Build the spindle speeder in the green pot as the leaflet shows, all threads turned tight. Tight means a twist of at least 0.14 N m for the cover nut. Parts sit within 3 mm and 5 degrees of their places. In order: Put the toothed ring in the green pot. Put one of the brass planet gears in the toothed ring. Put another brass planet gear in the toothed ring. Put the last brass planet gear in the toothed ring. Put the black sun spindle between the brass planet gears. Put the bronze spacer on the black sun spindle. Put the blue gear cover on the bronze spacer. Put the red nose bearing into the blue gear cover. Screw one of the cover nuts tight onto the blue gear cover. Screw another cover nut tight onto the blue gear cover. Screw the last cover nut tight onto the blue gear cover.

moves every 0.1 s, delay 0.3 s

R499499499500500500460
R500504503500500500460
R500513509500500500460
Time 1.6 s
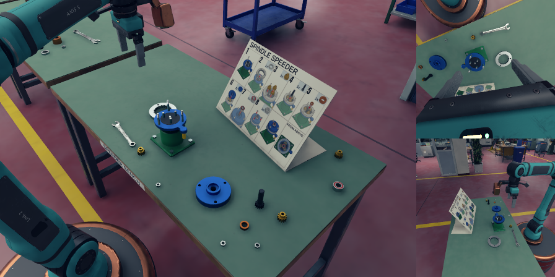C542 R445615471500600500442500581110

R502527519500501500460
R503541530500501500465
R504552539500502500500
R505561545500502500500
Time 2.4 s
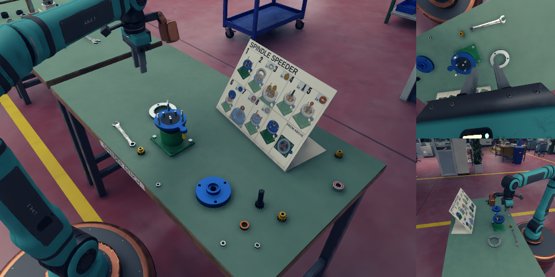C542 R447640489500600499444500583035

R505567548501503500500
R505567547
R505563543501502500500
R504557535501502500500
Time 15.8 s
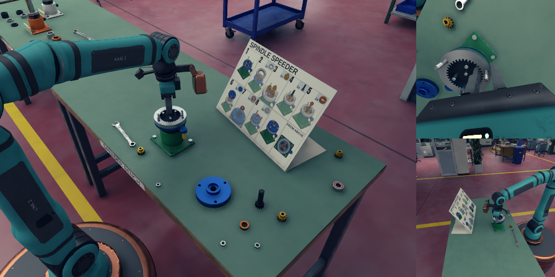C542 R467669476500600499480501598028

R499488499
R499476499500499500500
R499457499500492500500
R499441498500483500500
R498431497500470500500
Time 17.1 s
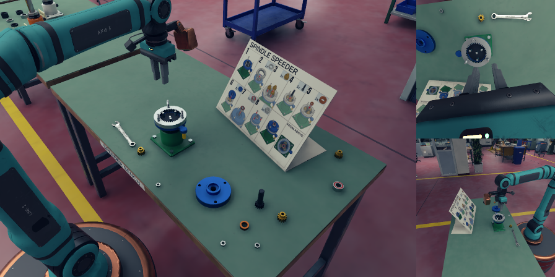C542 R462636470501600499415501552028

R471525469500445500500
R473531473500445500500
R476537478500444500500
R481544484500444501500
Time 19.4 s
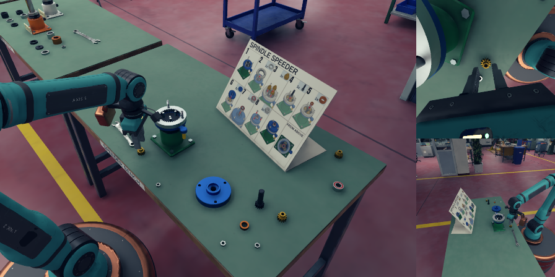C542 R443686450500600500482500402028

R499506499
R499513498
R499517498
R499516498
R499511499
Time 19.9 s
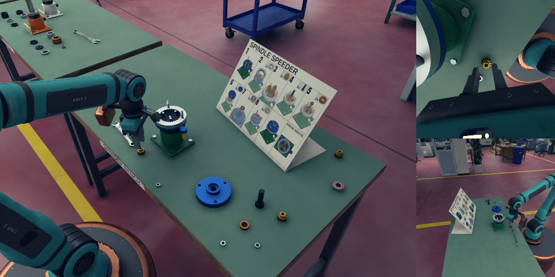C542 R443688450500600500482500402028

hold
hold
hold
hold
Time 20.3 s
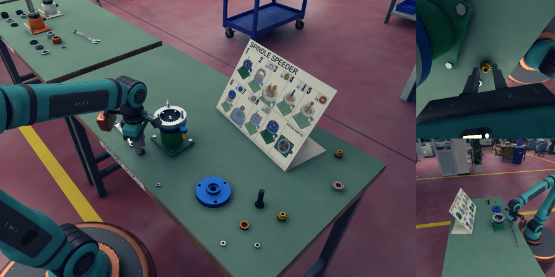C542 R443692450500600500482500402028

R500499500500499500481
hold
hold
R499499499
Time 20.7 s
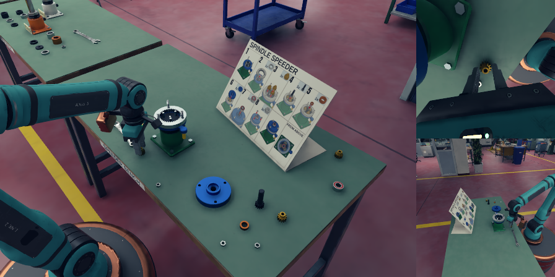C542 R443692450500600500482500402015

R499494499
R499486499
R500471500500501500500
R501456500500503500500
R503442502500505500500
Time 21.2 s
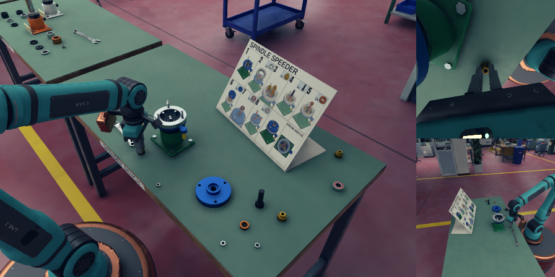C542 R443691450500600500483500402015

R506432504500507500500
R512428507500509500500
R520428512500511500500
R531437519500511500500
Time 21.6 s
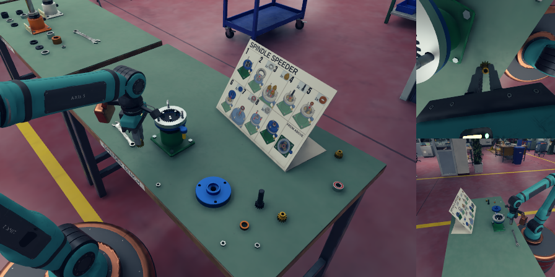C542 R444675451500600500478500402015

R543450526500511500500
R553467532500511500500
R559483536500510499500
R554500533499508499500
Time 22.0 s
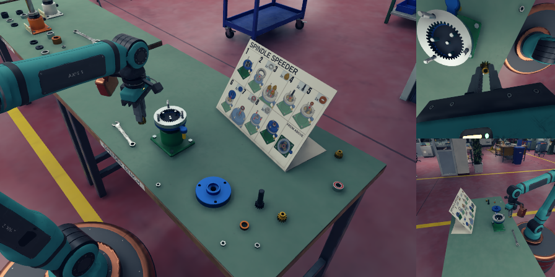C542 R450655455500600501468500405015

R543515526500505499500
R527522516
R513523508
R505518502
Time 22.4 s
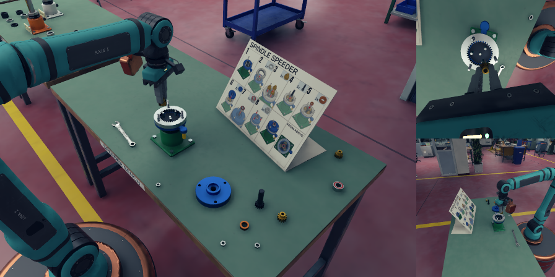C542 R470651467500600500458500409015

hold
hold
hold
hold
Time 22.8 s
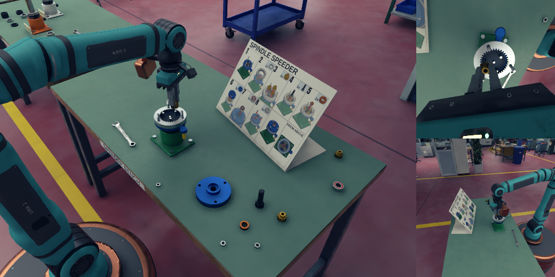C542 R473658469500600500457500410015

R499499500
R499501500500501500500
R499504500
R499506499
R499506499
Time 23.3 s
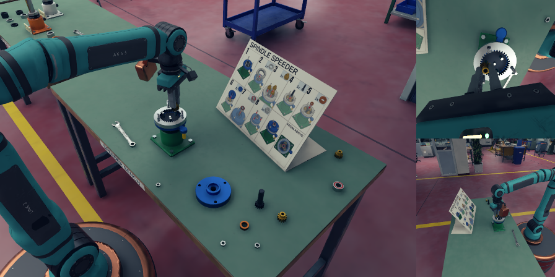C542 R474659469500600500456500410015

R499506499
R499506499
R499507499
R500507499
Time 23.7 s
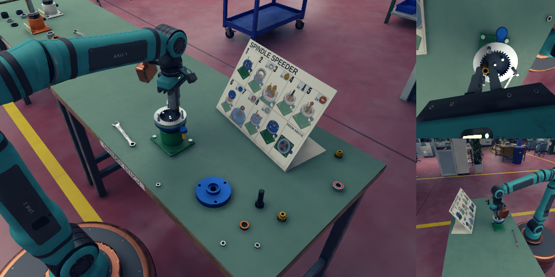C542 R473661469500600500456500410015

R500506499
R500506499
R499506499
R499506499
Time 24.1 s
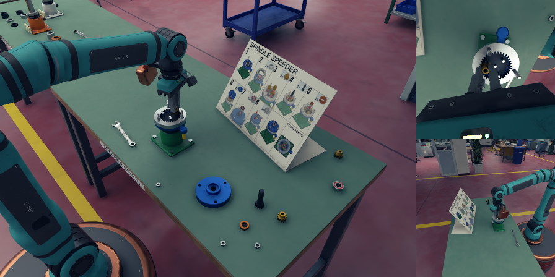C542 R474663469500600500456500410015

hold
hold
hold
R499500500500500500513
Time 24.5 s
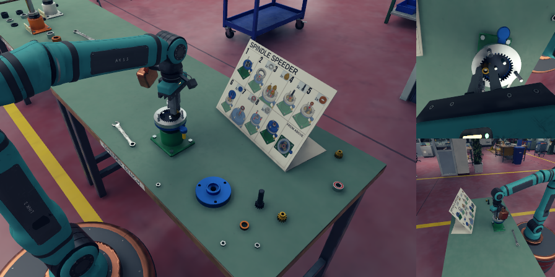C542 R473665469500600500456500410015

hold
hold
R500499499
R500495499
R500485499
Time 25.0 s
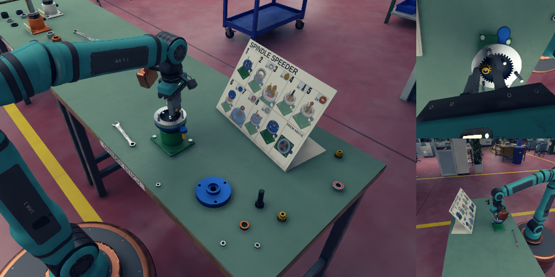C542 R473666469500600500456500410028

R503474496
R511463487
R523463474500502500500
R536476458500505500500
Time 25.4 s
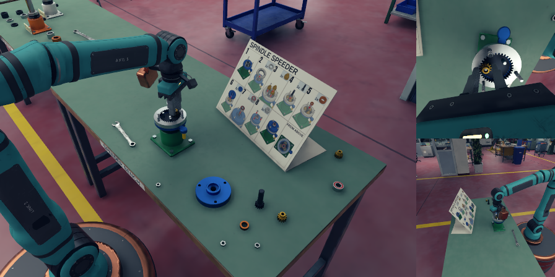C542 R474663469500600500456500410028

R547492447499510500500
R553505440499516500500
R556511438499521500500
R556513437499525499500
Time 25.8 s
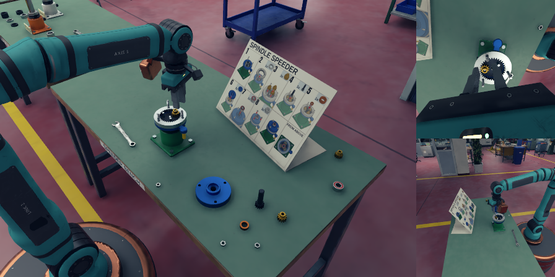C542 R482654461500600501453501412028

R556514437499528499500
R556514437499530499500
R556514437499532499500
R557514437499533499500
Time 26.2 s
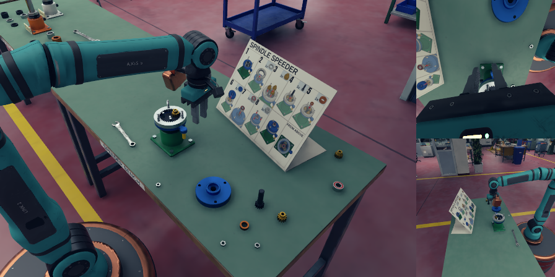C542 R502657439499600500431500427028

R557514437499534499500
R557515437499534499500
R557515438499533499500
R557516438500531499500
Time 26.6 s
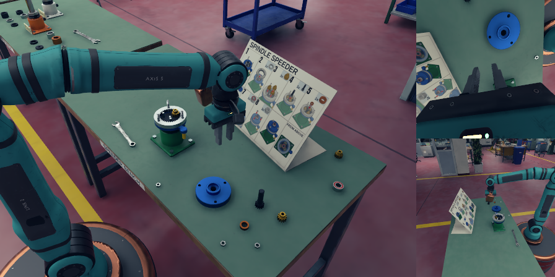C542 R518661421500600500412500452028

R556518439500529499500
R553524441499527500500
R548531447499523500500
R538539458499519499500
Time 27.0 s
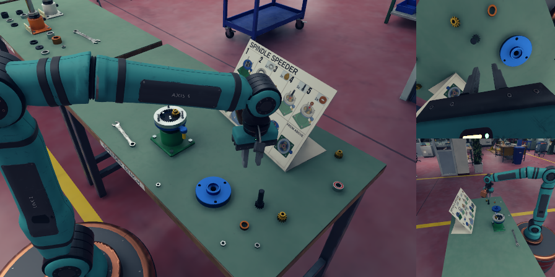C542 R537666401500600501401500487028

R525541471499513499500
R513536484
R505527493
R501515498
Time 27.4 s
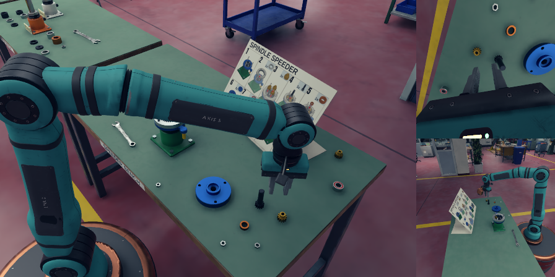C542 R552677385499600501401499512028

hold
R499501500
hold
hold
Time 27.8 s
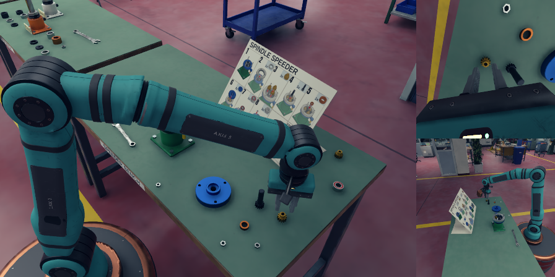C542 R555686382500600500401500516028

R499506500500501500500
R499513500
R499518500
R499516500
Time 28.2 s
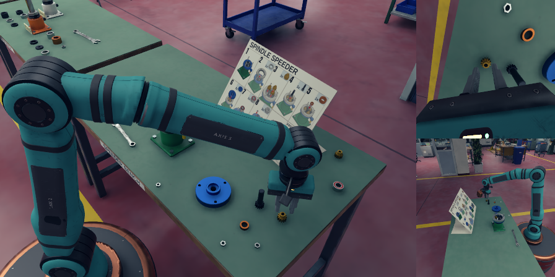C542 R555686382500600500401500516028

R498511500
hold
hold
hold
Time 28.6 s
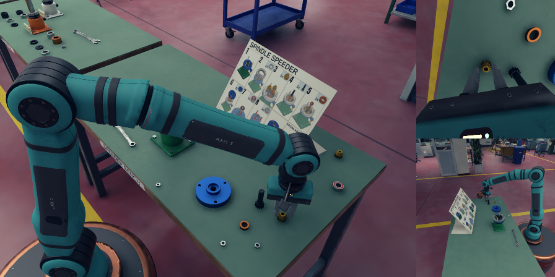C542 R555692382500600500401500517028

hold
R499498500500500500482
hold
hold
hold
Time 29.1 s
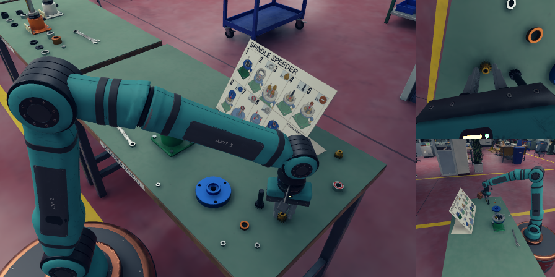C542 R555693382500600500401500517026

R499493500
R499483501500500500495
R496468503500501499504
R492452507500502499500
R483441515500503500500
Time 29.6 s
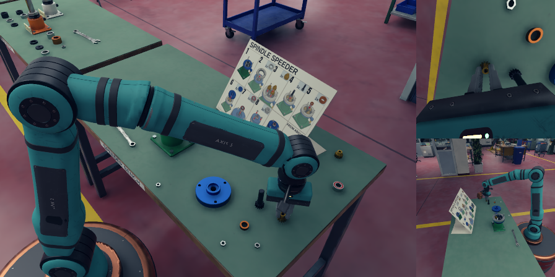C542 R555692382500600500401500517015

R471438526500504500500
R460445537500505500500
R450455545500506500500
R444466551500506500500
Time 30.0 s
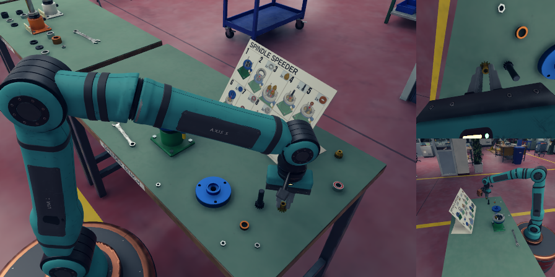C542 R551675386500600500402500520015

R441474554500507500500
R440479555501507500500
R439482555501508501500
R439483556501508501500
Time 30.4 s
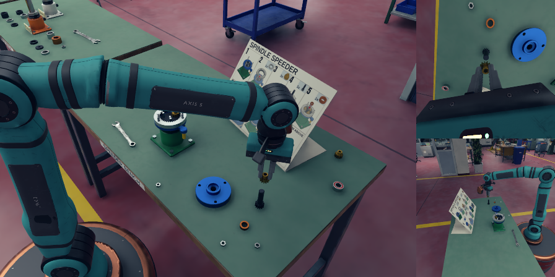C542 R534662402501600499404501527015

R439485556501508501500
R439485557501507500500
R438486557501507500500
R438487557501507500500
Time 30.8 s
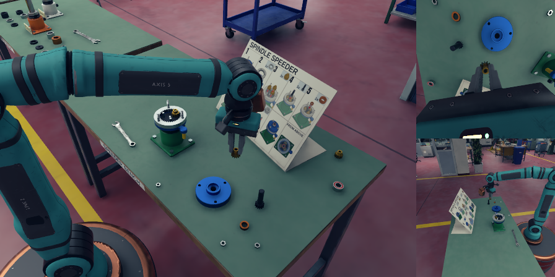C542 R517657417500600499406501534015

R438487557501508501500
R439488557500507501500
R439488557500507501500
R439490557501506500500
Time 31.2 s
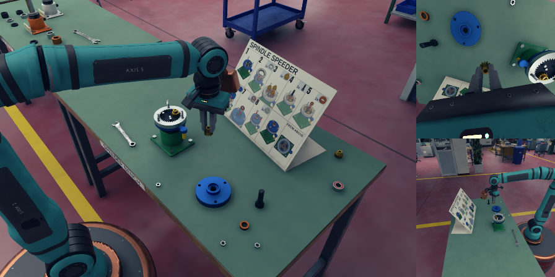C542 R495652438501600500410501543015

R439493556501505500500
R445502549501504501500
R457516539501503501500
R472525525
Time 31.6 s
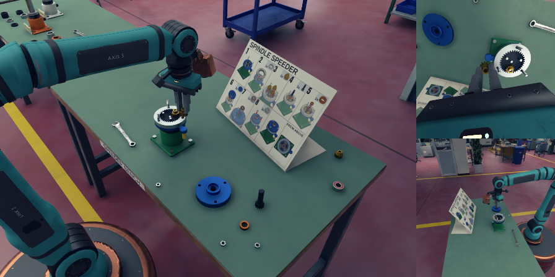C542 R475649456501600499413501549015

R485527514
R494521505
R498512501
hold
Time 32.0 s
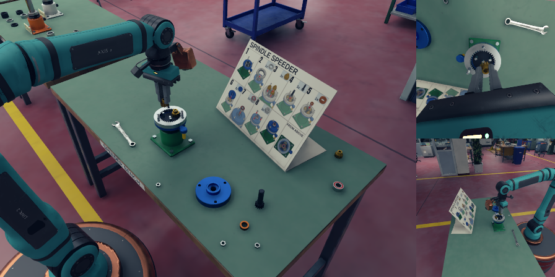C542 R464654466500600500414500551015

hold
hold
hold
hold
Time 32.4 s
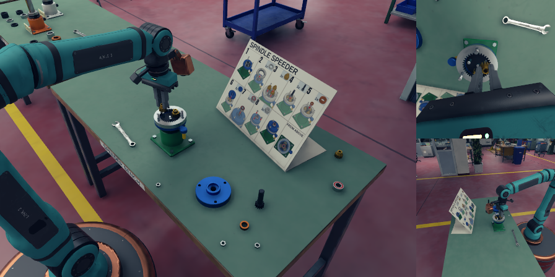C542 R463658467500600500414500551015

hold
R500499499
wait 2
R499500499
R499503499500501500500
R499505499
R500506499
R500506499500501500500
R500506499
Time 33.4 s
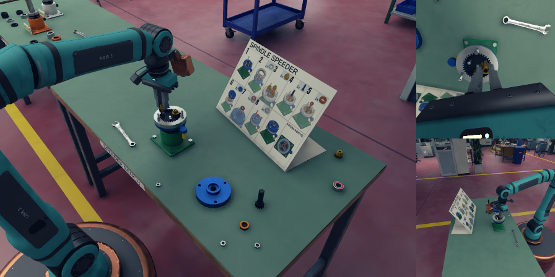C542 R463659467500600500414500552015

R499506499
R500507499
R500507499
R500507499
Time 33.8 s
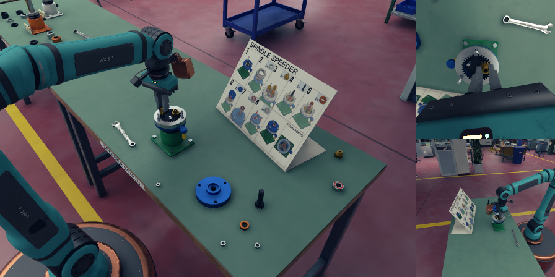C542 R463662467500600500415500552015

R500507499
R499506499
R499504499
hold
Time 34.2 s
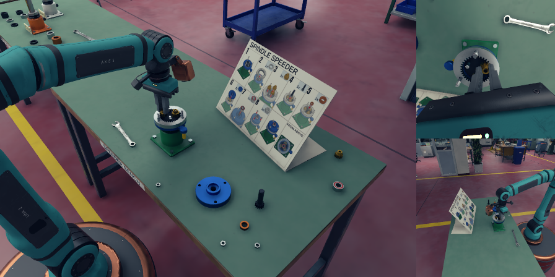C542 R463664467500600500415500552015

R500500499
hold
hold
R500500499500500500513
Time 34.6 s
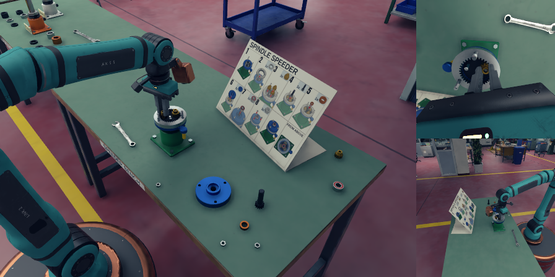C542 R463665467500600500415500553015

hold
hold
hold
R499495500
R499486500
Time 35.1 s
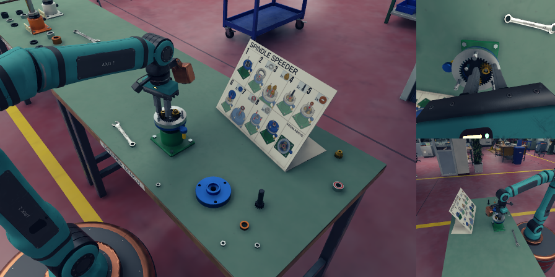C542 R464666467500600500415500553028

R502474497500501500500
R510461492499503500500
R522457483499506500500
R538462471498509501500
R551472461498512501500
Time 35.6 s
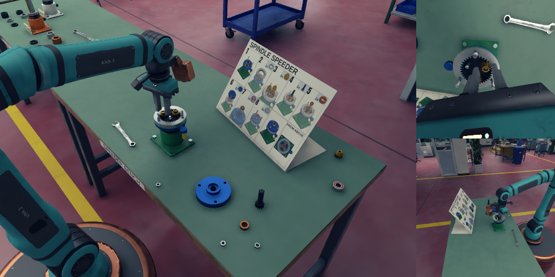C542 R464659466500600500415500553028

R560482455498514502500
R564488452497516502500
R566491452497518502500
R566492453497519502500
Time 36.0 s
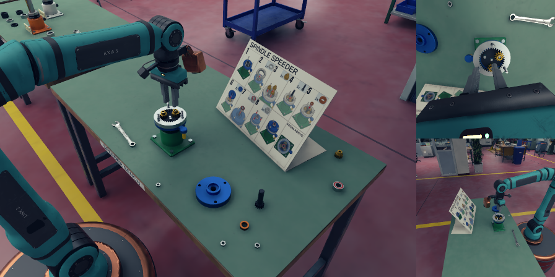C542 R476649458498600499421500561028

R568492456497520502500
R570493459497521503500
R572494464496522503500
R574495468497523504500
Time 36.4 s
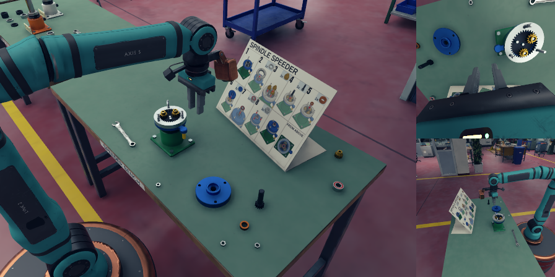C542 R498646443495600497435499576028

R576496472497523504500
R577497476497524504500
R578497481497524504500
R578498486498524504500
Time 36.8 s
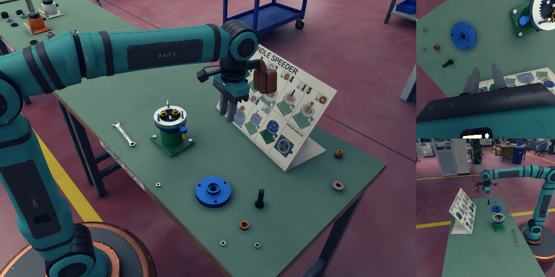C542 R524644431489599496459499591028

R579498490499524504500
R580499494499524504500
R580499498499524504500
R580499501499524504500
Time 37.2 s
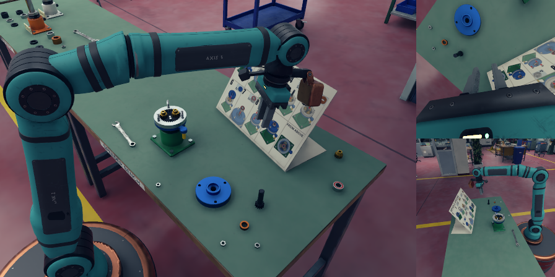C542 R547643426484599497482500598028

R579500505500524504500
R578500510501523504500
R575501517501522504500
R571504526501521504500
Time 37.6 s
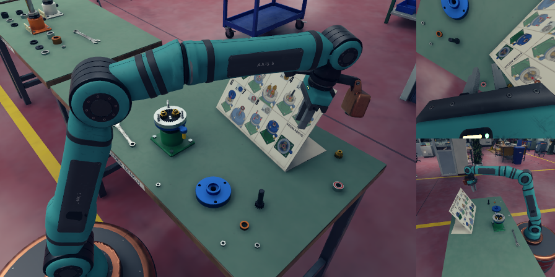C542 R573643425479598502509500600028

R563512538501520504500
R552524545502519504500
R538543543502518503500
R526558535502517503500
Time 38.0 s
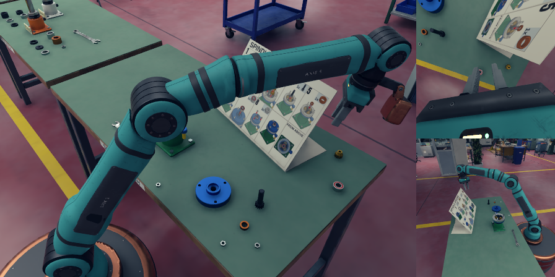C542 R601644432475596509536500593028

R515569524502516502500
R509571516502514502500
R504566509501511501500
R501555505501508501500
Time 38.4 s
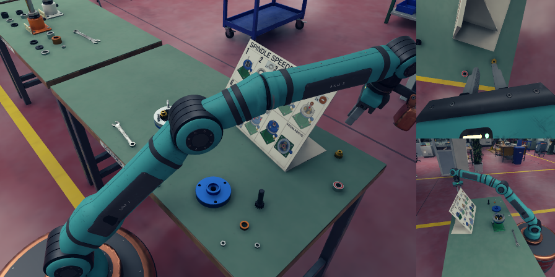C542 R611658443474595515552501586028

R500542502
R499528501
R499515500
hold
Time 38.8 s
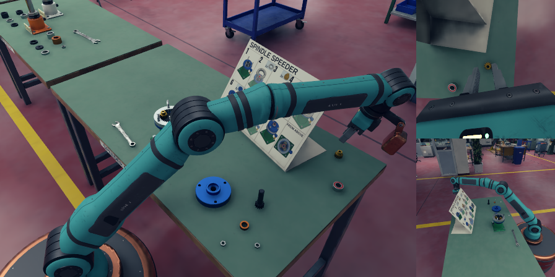C542 R613679447474594520562501579028

hold
hold
hold
hold
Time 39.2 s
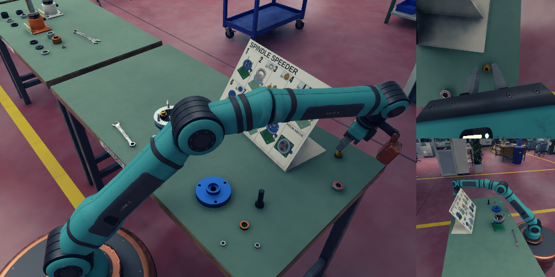C542 R613685447474594520563500578028

hold
R498497501
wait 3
R499506500
R499513500
R499518500
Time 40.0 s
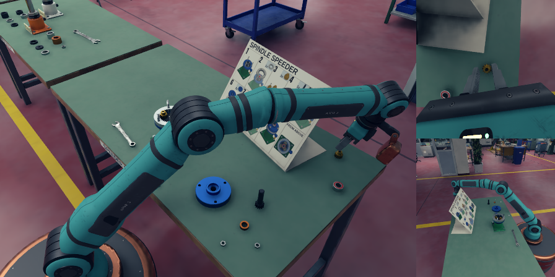C542 R613685447474594520563500578028

R499517500
R498511500
hold
hold
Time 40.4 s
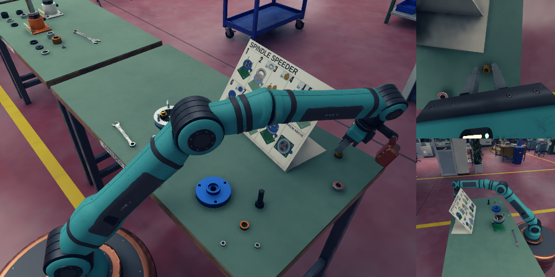C542 R613689447474594520562500578028

hold
R499498500500501499482
hold
R499498500
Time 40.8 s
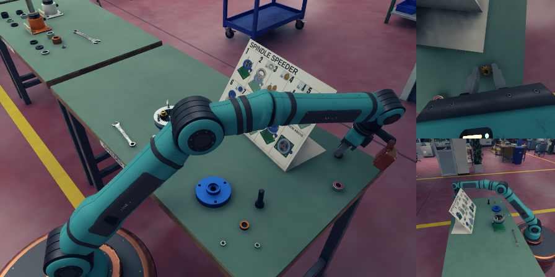C542 R613692447474594520563500578028

R499499500500500500500
R499497500
R499489500500499500495
R499477500500499500504
R498459500
